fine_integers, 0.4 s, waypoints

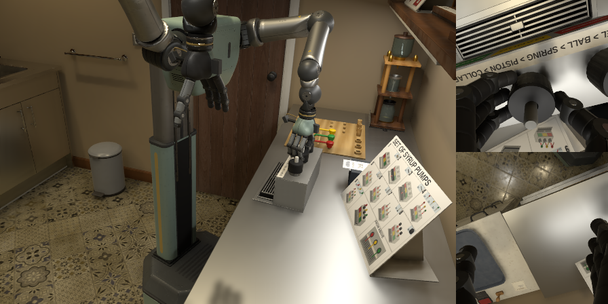R 449 -499 1321, 0 0 -100, 0 100 0, 126, tips 0 -75 145, 23 74 147, 0 74 147, -23 74 147. L 502 40 1016, -1 0 -100, 16 99 0, 47, tips 0 32 144, 23 -25 145, 0 -32 146, -23 -27 145. Base. Camera 974 -1141 1626, -51 74 -44, 82 58 3
44889,-49949,132057,-8,-31400,-19,12610,0,-7531,14509,2303,7363,14674,0,7363,14674,-2303,7363,14674,50158,3953,101649,-2469,-31265,-2,4696,0,3241,14442,2303,-2544,14535,0,-3225,14631,-2303,-2674,14522,0,0,0

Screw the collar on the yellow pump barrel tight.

44924,-50026,132006,-7,-31403,-23,12610,0,-7528,14510,2303,7360,14675,0,7360,14675,-2303,7360,14675,50260,3730,101678,-15232,-27410,23,3188,0,2009,14165,2303,-2332,14488,0,-2396,14502,-2303,-2400,14513,4,-7,-4
